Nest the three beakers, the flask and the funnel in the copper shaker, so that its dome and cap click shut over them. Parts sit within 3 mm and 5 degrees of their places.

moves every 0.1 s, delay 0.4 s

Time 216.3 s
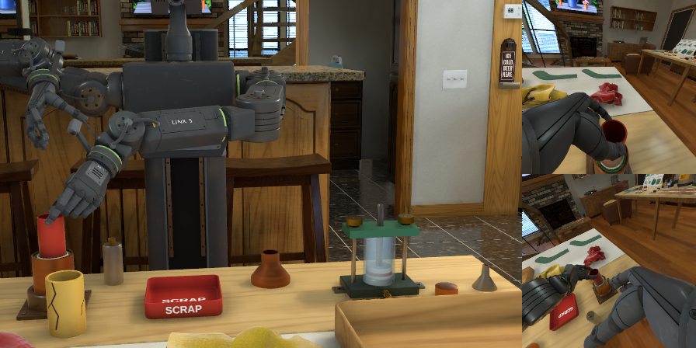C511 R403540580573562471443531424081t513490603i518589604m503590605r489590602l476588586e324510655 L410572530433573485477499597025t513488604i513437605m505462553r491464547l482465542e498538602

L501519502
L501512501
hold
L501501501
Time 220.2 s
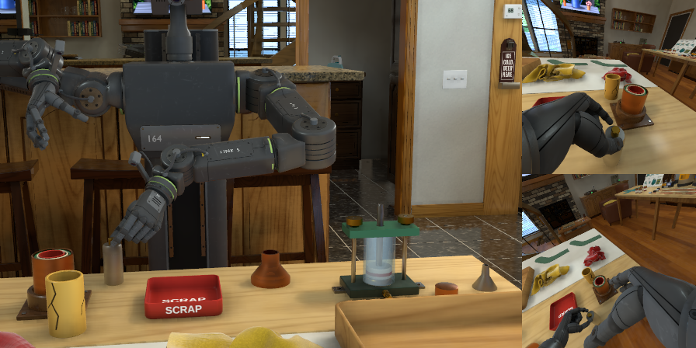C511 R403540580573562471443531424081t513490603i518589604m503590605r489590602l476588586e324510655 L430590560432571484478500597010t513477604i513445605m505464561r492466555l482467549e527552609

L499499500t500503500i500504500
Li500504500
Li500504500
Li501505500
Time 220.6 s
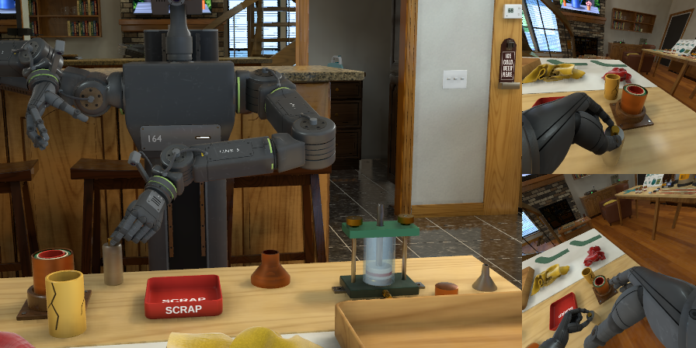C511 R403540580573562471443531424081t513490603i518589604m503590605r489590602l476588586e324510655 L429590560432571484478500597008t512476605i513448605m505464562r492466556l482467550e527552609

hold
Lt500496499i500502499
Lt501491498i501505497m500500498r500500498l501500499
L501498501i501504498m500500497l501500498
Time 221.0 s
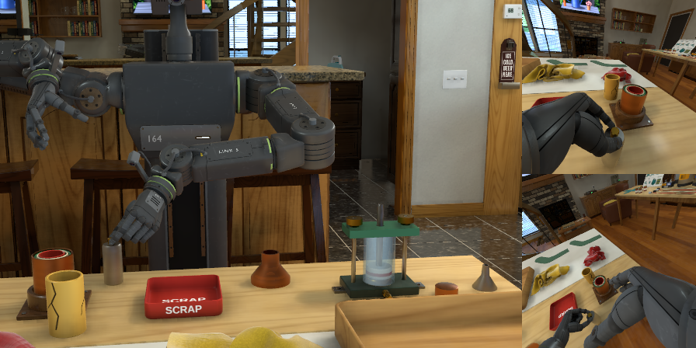C511 R403540580573562471443531424081t513490603i518589604m503590605r489590602l476588586e324510655 L429590560432571484478500597009t513479605i513452606m505464562r492466556l482467550e527552609

L500492501i501505498r500500497
L499482499t500495499m500500497l500500498e499487496
L496468495m500500497r500500498l500500498e496478493
L493456489r500500498l500500498e491471490
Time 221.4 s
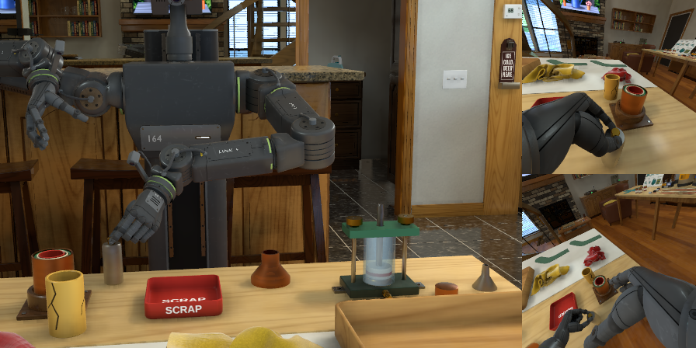C511 R403540580573562471443531424081t513490603i518589604m503590605r489590602l476588586e324510655 L429590560432571484478500597005t513477604i514454605m505463561r492466555l482467549e527552609

L487447481t501494499i501507498m500500498r500500498l500500498e484466488
L483442474t501492498i501508497m500500498r500500498e479465488
L477445466t501491498i501509497m500500497r500500498l500499498e469467488
L473452460500500500500t502489497i502510496r500500498e461470489
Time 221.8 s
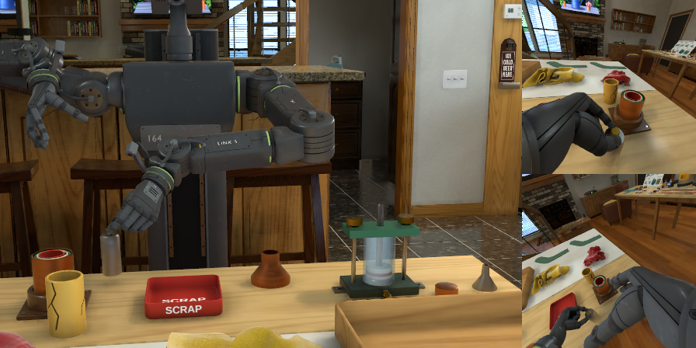C511 R403540580573562471443531424081t513490603i518589604m503590605r489590602l476588586e324510655 L428584559432571484478500597005t512476604i514454605m505463558r492466552l482467547e526549608

L469470455t502488497i502511496r500499498l501499498e453480491
L468488453t502487496i502512495m500499498l500499498
L473504460t502487497r500499499
L481511470r500499499
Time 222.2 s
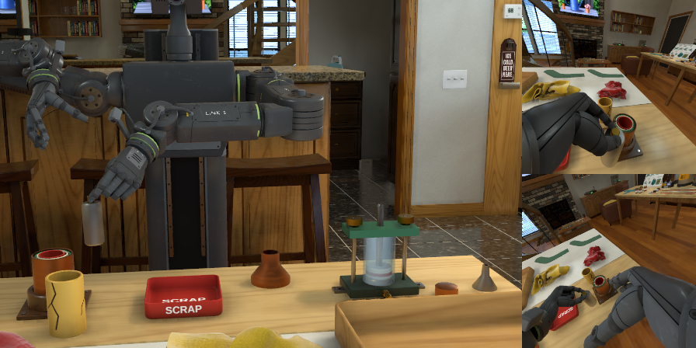C511 R403540580573562471443531424081t513490603i518589604m503590605r489590602l476588586e324510655 L422566549432572485478500597005t512476604i514454605m505463555r492466550l482466545e520537604

L490510484
L497506493
hold
Lr499499499
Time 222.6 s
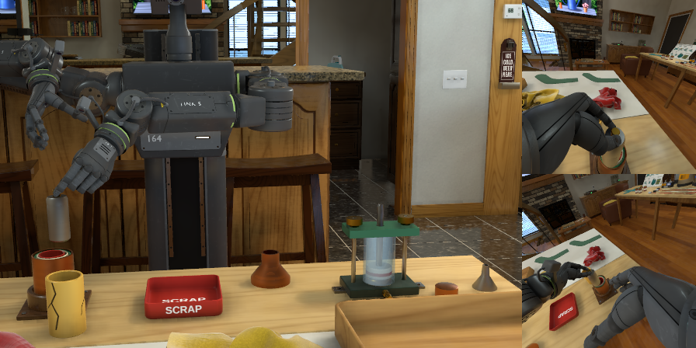C511 R403540579573562471443531424081t513490603i518589604m503590605r489590602l476588586e324510655 L412562534432572485478499598005t513476604i514454605m505462553r492465548l482465543e504533601

hold
hold
L502501500501500502500
L503504499503500503500
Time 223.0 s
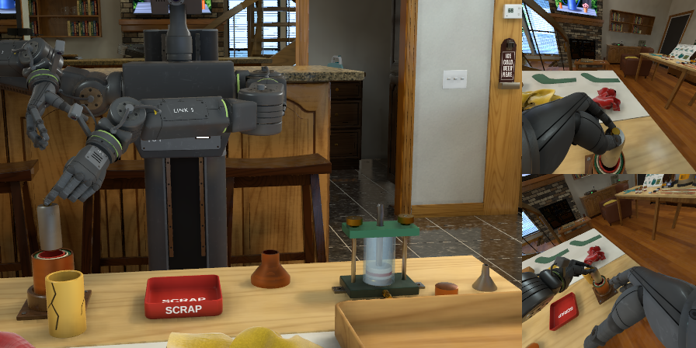C511 R403540580573562471443531424081t513490603i518589604m503590605r489590602l476588586e324510655 L410564531432572485478500597005t513476604i514454605m505462553r492465548l482465543e499534601

L503507499503500503500
L502510499
L501516500
L501521501
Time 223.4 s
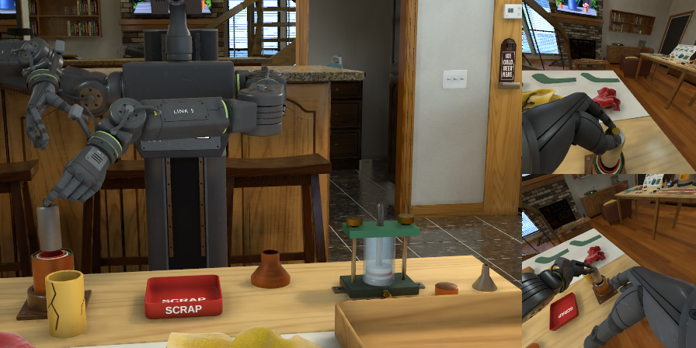C511 R403540580573562471443531424081t513490603i518589604m503590605r489590602l476588586e324510655 L410565530431571485478498597005t513476604i514454605m505462553r491464547l482465543e499535601

L501525502e498513502
L501527502e497512502
L501527501
L502526501
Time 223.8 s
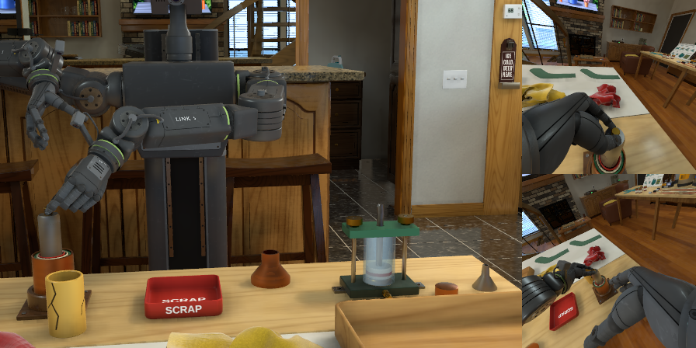C511 R403540580573562471443531424081t513490603i518589604m503590605r489590602l476588586e324510655 L410569530430570487478496597005t513476604i514454605m505462553r491464547l482465543e499537601

L502524502
L502520502
L501513501
L501506501
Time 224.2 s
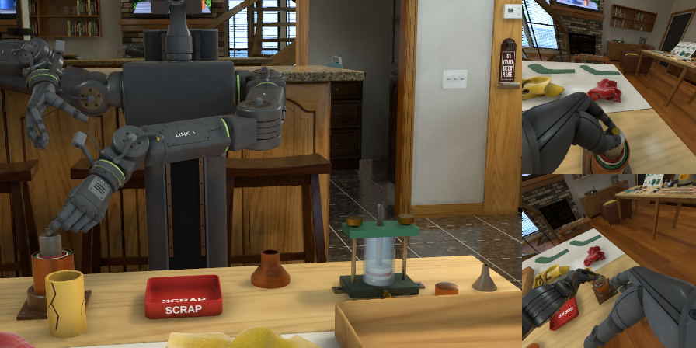C511 R403540580573562471443531424081t513490603i518589604m503590605r489590602l476588586e324510655 L410578530430570487478496597005t513476604i514454605m505462553r491464547l482465543e498541602

hold
hold
hold
L501500501t502490497i502509496
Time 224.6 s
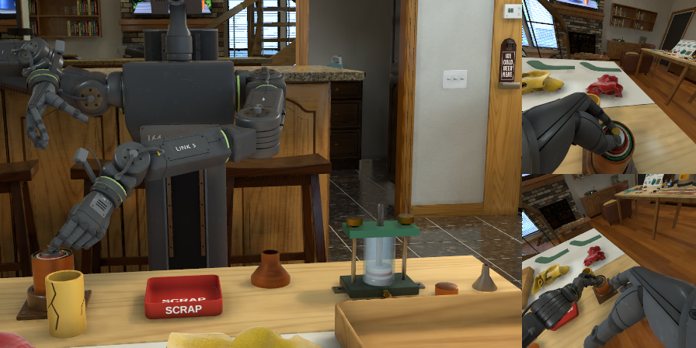C511 R403540580573562471443531424081t513490603i518589604m503590605r489590602l476588586e324510655 L410585530430570487478496597005t513476604i514454605m505462553r491464547l482465543e497546603

L501501501t501497499i501503499
Lt500501500i500499500
L501499501i499499500
L502492501t499502500i499498500
L505484502t499502500i499498500
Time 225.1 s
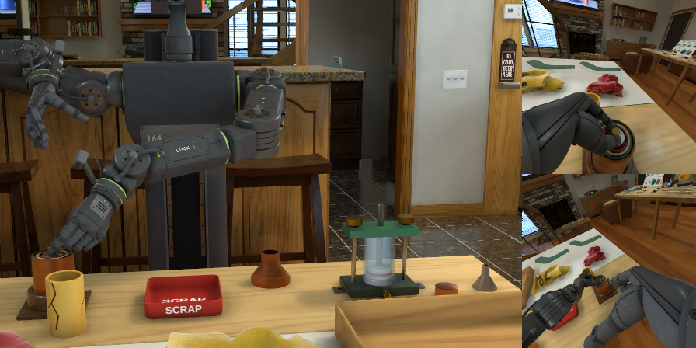C511 R403540580573562471443531424081t513490603i518589604m503590605r489590602l476588586e324510655 L410585530430570487478496597005t513476604i514454605m505462553r491464547l482465543e497546603

L516478503500498500500t500506500i499493500m500500501r500501501l500500501
L531477505500496500500i499490500m500500502r500502503e531487497
L550475507500493500500t500502500i499491500m500501506r500502505l500502504e549486500
L565473509500492500500t500499500m500501504l500501503e560487504
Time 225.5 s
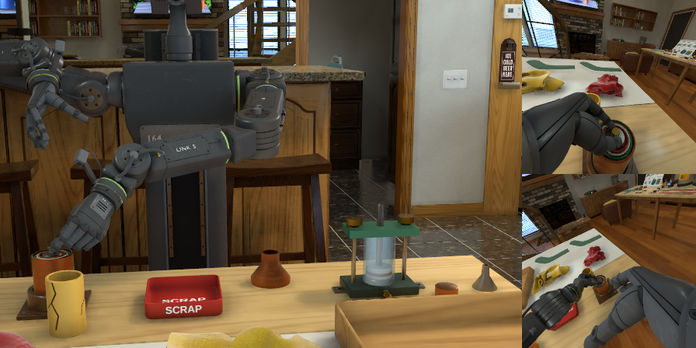C511 R403540580573562471443531424081t513490603i518589604m503590605r489590602l476588586e324510655 L411584530430570487478496597008t513478604i513452605m505462553r491464547l482465543e498546603

L575473511500490500500m500501506l501501505e567487510
L580474512500489500500i500499500m500500505r500500502e568488516
L582477512500487500500l501501503e564489520
L582479512500486500500r500500502l500500501e562489525
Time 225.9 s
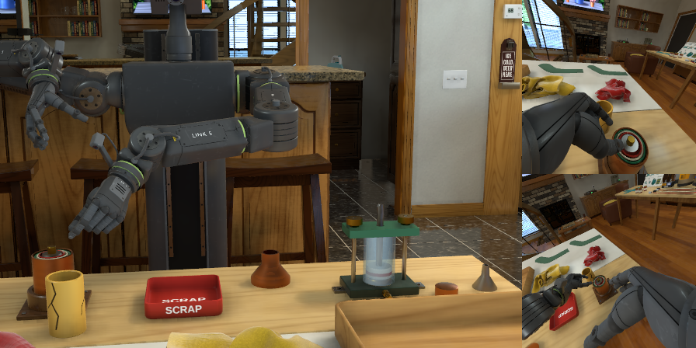C511 R403540580573562471443531423081t513490603i518589604m503590605r489590602l476588586e324510655 L425576532431570482471496596017t513482604i512442605m506463557r491466551l481467546e513541603

L583482512500486499500l500500501e557490528
L583484512500486499500r500500502e554492532
L584485512500485499500e552492536
L584487512500484500500e549492539
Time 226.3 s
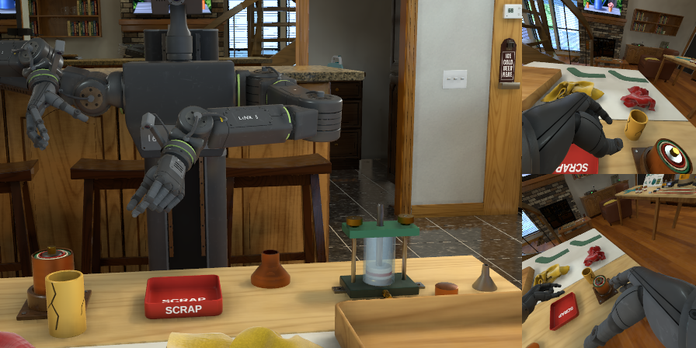C511 R403540580573562471443531423081t513490603i518589604m503590605r489590602l476588586e324510655 L448569535434570473460497591016t513481604i512441605m506463562r491466553l482467549e530538607

L585489512500483500500e545493541
L584490512500483500500e540494542
L584493512500483499500e536495543
L584494512500483499500e531495542
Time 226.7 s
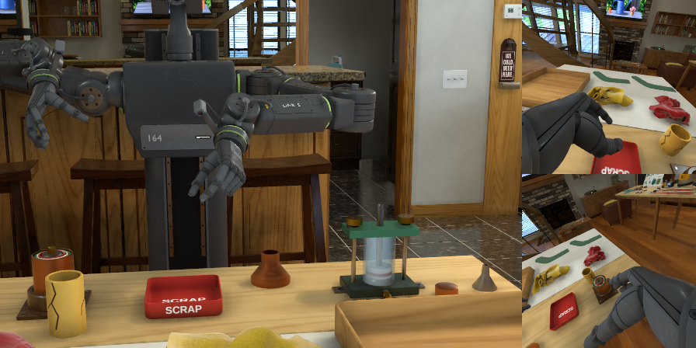C511 R403540580573562471443531423081t513490603i518589604m503590605r489590602l476588586e324510655 L480563539440570461443497582016t513481604i512441605m506463562r491466555l482467550e553535621

L584497512500483499500e528496543
L584498512500483499500e525497543
L584500512499483499500e520498540
L583503512499483499500e517499538
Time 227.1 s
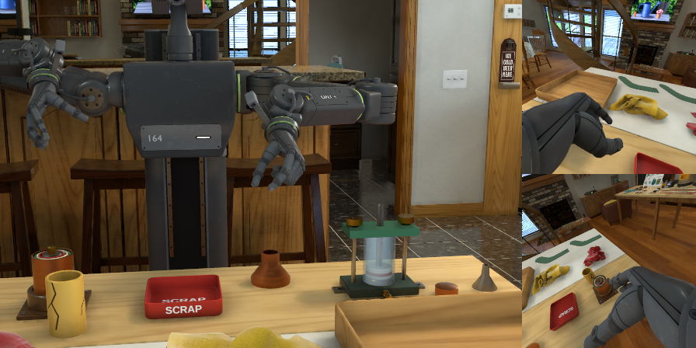C511 R403540580573562471443531423081t513490603i518589604m503590605r489590602l476588586e324510655 L504560542448570451430498571016t513481604i512441605m506463562r491466555l482467550e563533632

L583506512499483499500
L582509511500484500500
L582513511500484500500
L581517511500484500500
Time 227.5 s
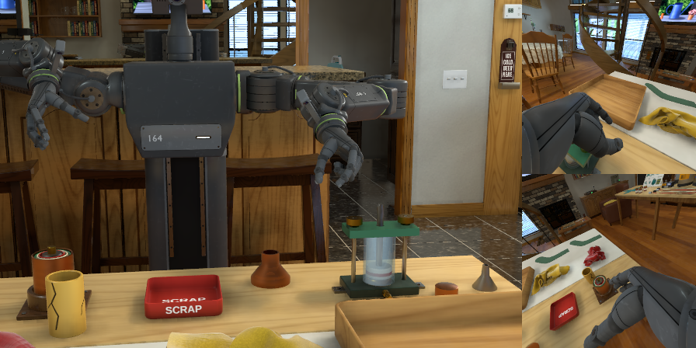C511 R403540580573562471443531423081t513490603i518589604m503590605r489590602l476588586e324510655 L537560546461570440416499554016t513481604i512441605m506463562r491466555l482467550e573532650

L579522511499485499500
L577528511500486499500
L573536510500486499500
L567544510500487499500
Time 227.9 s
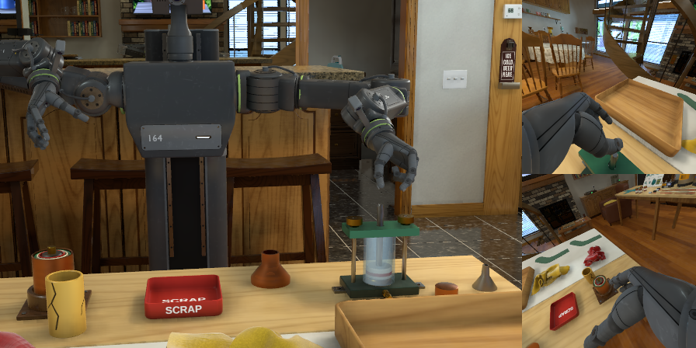C511 R403540580573562471443531424081t513490603i518589604m503590605r489590602l476588586e324510655 L561563549471570435408498540016t513481604i512441605m506463562r491466555l482467550e576532658

L556552508499488499500e498509492
L543555507499490499500
L528549504500492499500
L516539503
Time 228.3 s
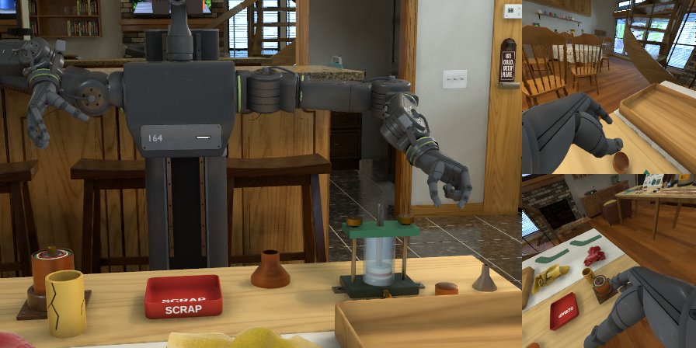C511 R403540580573562471443531424081t513490603i518589604m503590605r489590602l476588586e324510655 L588574552482570431403499524016t513481604i512441605m506463562r491466555l482467550e577534663

L506524501500497500500
hold
L500503501
hold
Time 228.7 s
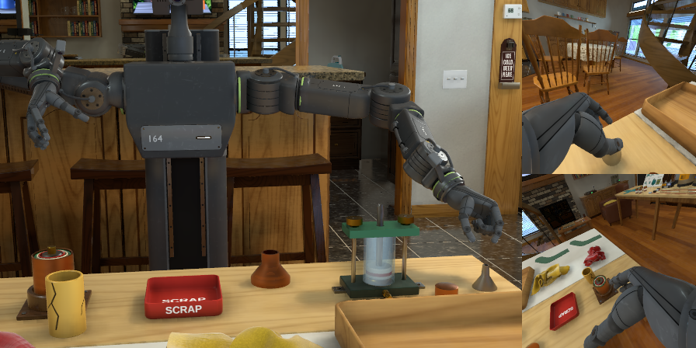C511 R403540580573562471443531424081t513490603i518589604m503590605r489590602l476588586e324510655 L603593554490570429401500513016t513481604i512441605m506463562r491466555l482467550e576538659

hold
L499499501
L498503498t500495500i500504500
L497511493500500499500
L497517490t500495500i500505500
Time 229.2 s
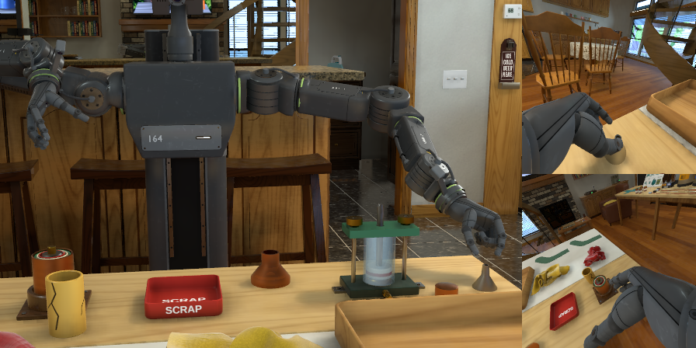C511 R403540580573562471443531424081t513490603i518589604m503590605r489590602l476588586e324510655 L603596554491570429401499512016t513481604i512441605m506463562r491466555l482467550e575539658

L497519492t500496500i500505500
L498515496t500496500i501505500
Lt500496500i501505500
Lt500496500i501505500
Lt500496500i500505500
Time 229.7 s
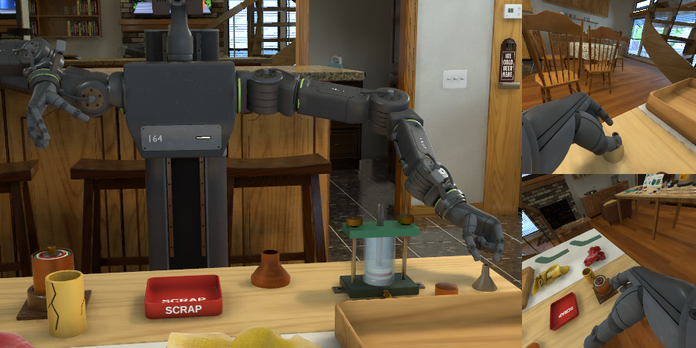C511 R403540580573562471443531424081t513490603i518589604m503590605r489590602l476588586e324510655 L603599552492570429401500512010t513476604i513444605m506463562r491466555l482467550e574541656

Lt500498499i500502499
Lt500493497i501506497m500500499r500500499l500500499
Lt501490496i502509496m500500497r500500497l501500498
hold
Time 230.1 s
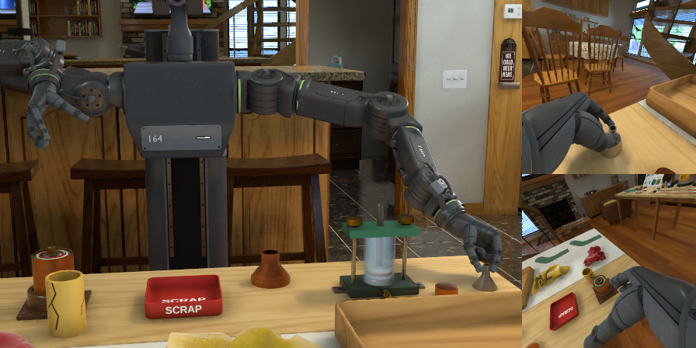C511 R403540580573562471443531424081t513490603i518589604m503590605r489590602l476588586e324510655 L603603551492570429401500512003t513472605i513450606m506463562r491466555l482467550e573543654

Lm500500497l501500498
Li501509497m500500497r500500498l501500498
Lr500500498
Lt501491498i501510497m500500497r500500498l500500498
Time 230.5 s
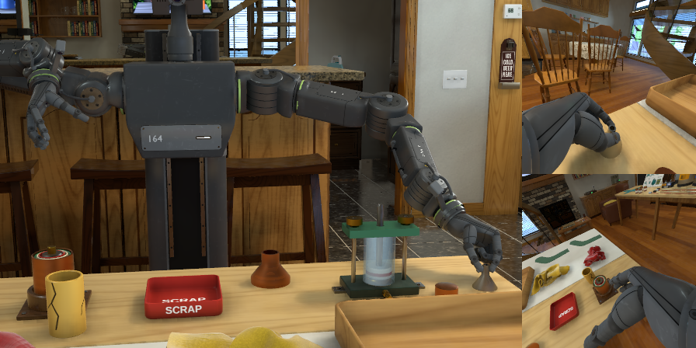C511 R403540580573562471443531424081t513490603i518589604m503590605r489590602l476588586e324510655 L603603551492570429401500512001t513471604i514451605m506463560r491466554l482467549e573543654

L499499500t501490497r500500498l500500498
L499498500m500500498r500500498
Lm500500498r500499498l500500498
Li502511496m500500498r500499498l500499498
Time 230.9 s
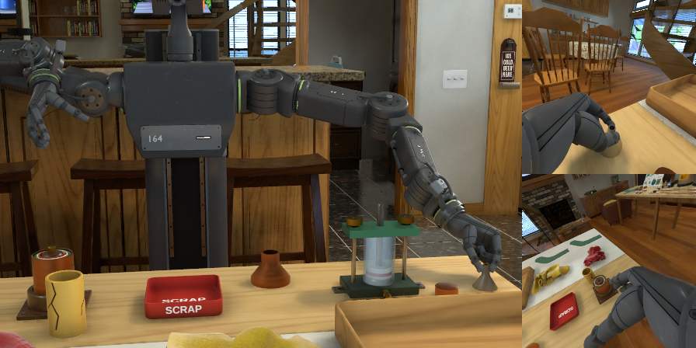C511 R403540580573562471443531424081t513490603i518589604m503590605r489590602l476588586e324510655 L602603551492570429401500512001t513471604i514451605m506463557r492467551l483467546e573543654

L499499501t501489497m500500498
Lm500499498r500499499
Lt501489496l500499499
L499498501t501488496r500499499
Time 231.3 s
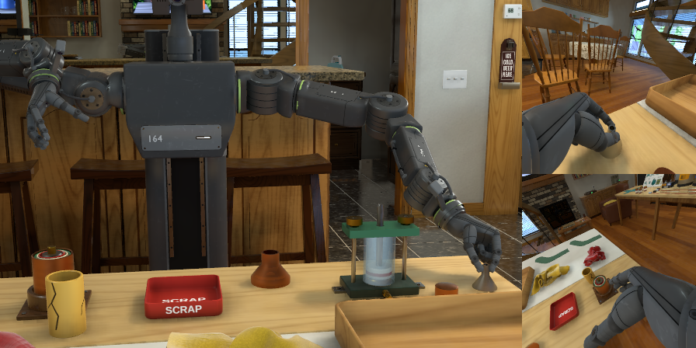C511 R403540580573562471443531424081t513490603i518589604m503590605r489590602l476588586e324510655 L602603551492570429401500512001t513471604i513451605m506463555r492467549l482467545e573543653

L499492500500501500500t502488496i502512496r500499499
L497483498
L489473491500503500500
L479465483500506500500
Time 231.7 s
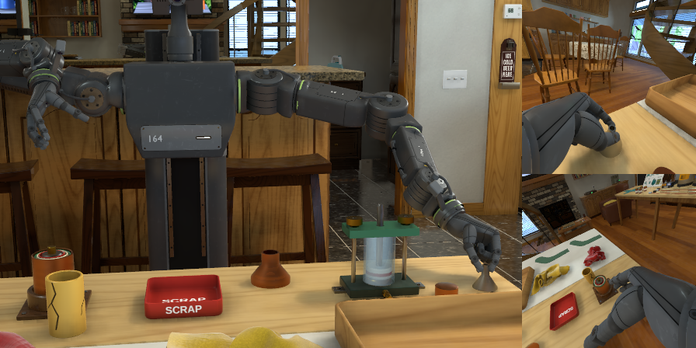C511 R403540580573562471443531424081t513490603i518589604m503590605r489590602l476588586e324510655 L602603551492570429401500512001t513471604i514451605m506462553r492465548l482466543e573543653

L465458474499509500500
L454455469499511500500
L444455468500513500500e494489481
L437458469500514500500e493486480
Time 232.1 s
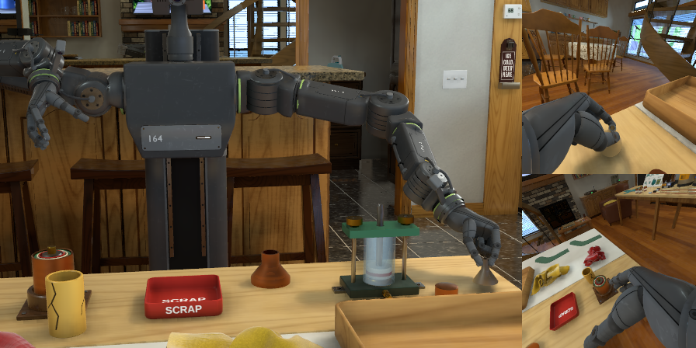C511 R403540580573562471443531424081t513490603i518589604m503590605r489590602l476588586e324510655 L601598550491570429401500513001t513470604i515451605m506462552r492464547l482465542e574542654

L432463472500515500500
L428468474500515500500
L425473477500516500500
L423478481500516500500t503488496i500512495
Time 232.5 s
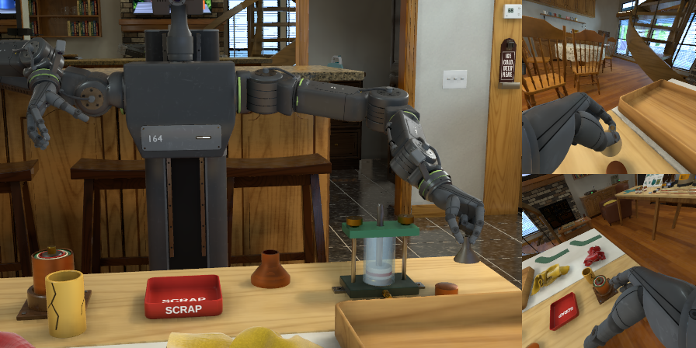C511 R403540580573562471443531424081t513490603i518589604m503590605r489590602l476588586e324510655 L587584540483570430403500524001t513470604i515451606m506462552r492464547l482465542e573538650

L421482484499517500500e486495476
L420485487499517500500
L419489490500517500500
L418491493500517500500
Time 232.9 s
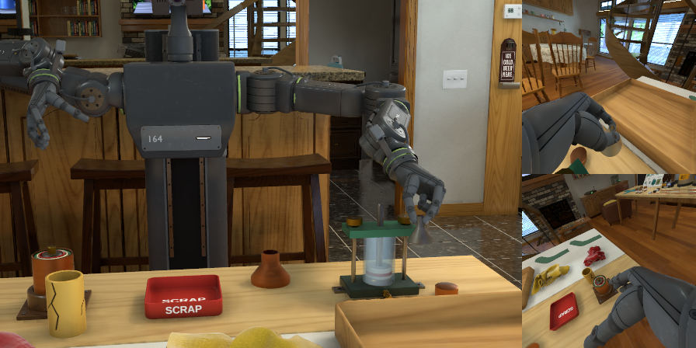C511 R403540580573562471443531424081t513490603i518589604m503590605r489590602l476588586e324510655 L563573530471570434409500540001t513470604i515451606m506462552r492464547l482465542e570535643

L418494495500517500500e479500474
L418496498500517501500e477498473
L418497500500517501500e475498473
L418498502500517500500e472500472
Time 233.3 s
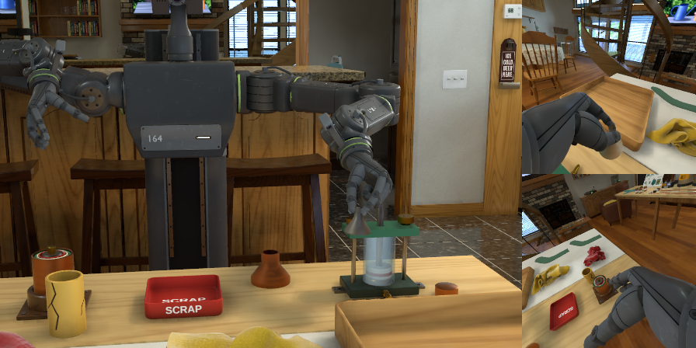C511 R403540580573562471443531424081t513490603i518589604m503590605r489590602l476588586e324510655 L536568525459570441418501557001t514471604i513451605m506462552r492464547l482465542e565534634

L417498504500517500500e469501472
L417499505500517500500e467501473
L418500507500516501500e465501474
L418501508500515500500
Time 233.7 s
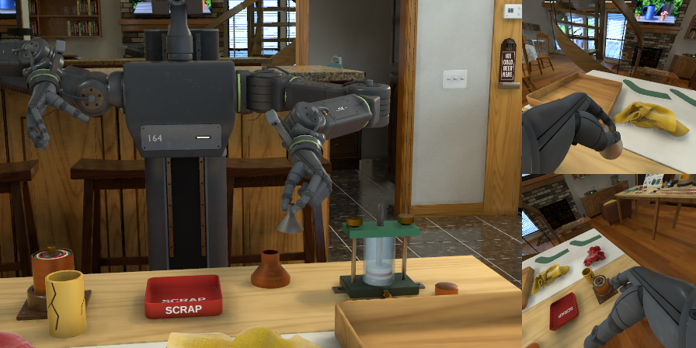C511 R403540580573562471443531424081t513490603i518589604m503590605r489590602l476588586e324510655 L508567524448570450431500572001t514471604i513451605m506462552r492464547l482465542e557534625

L418500510499515500500
L418500510499514500500e455503477
L418500512500513501500e452503479
L419500512500513501500e448500480
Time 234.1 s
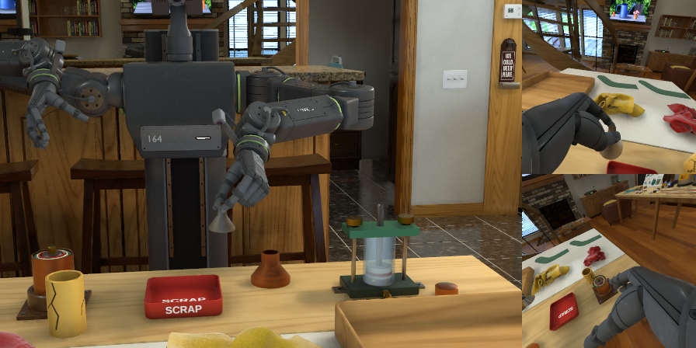C511 R403540580573562471443531424081t513490603i518589604m503590605r489590602l476588586e324510655 L480566525440570461446500584001t514471604i513451605m506462552r492464547l482465542e547534616

L419500513500512500500t500488496e443501482
L420501512500511500500e441502486
L424504511499509500500e440505490
L431508509499507501500e442506494
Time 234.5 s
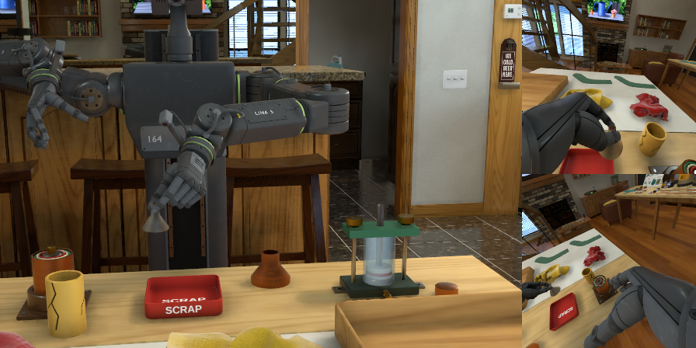C511 R403540579573562471443531424081t513490603i518589604m503590605r489590602l476588586e324510655 L451567528434570471461501592001t514471604i513451605m506462552r492464547l482465542e532535607

L449514504499505501500
L468516501500504500500
L485513499500502500500
hold
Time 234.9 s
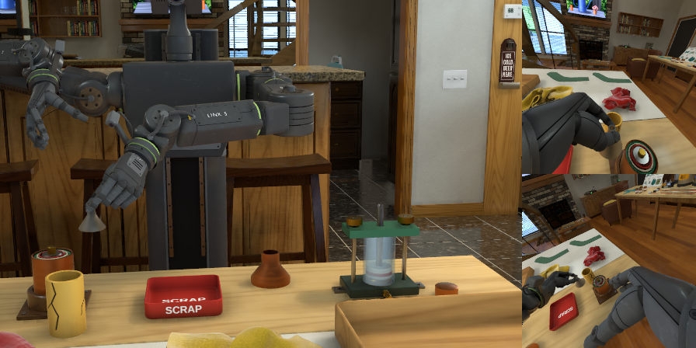C511 R403540580573562471443531424081t513490603i518589604m503590605r489590602l476588586e324510655 L421568532431570481474500597001t513470604i513451605m506462552r492464547l482465542e508536602

hold
hold
hold
hold
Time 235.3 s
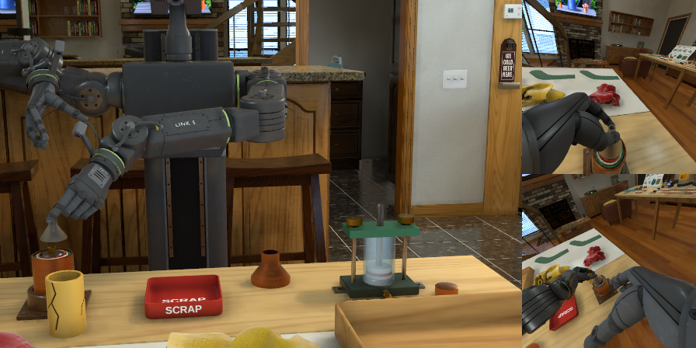C511 R403540579573562471443531424081t513490603i518589604m503590605r489590602l476588586e324510655 L409573532430570485479500598001t513470604i513451605m506462552r492464547l482465542e499538602

hold
L502499501
L503499501
hold
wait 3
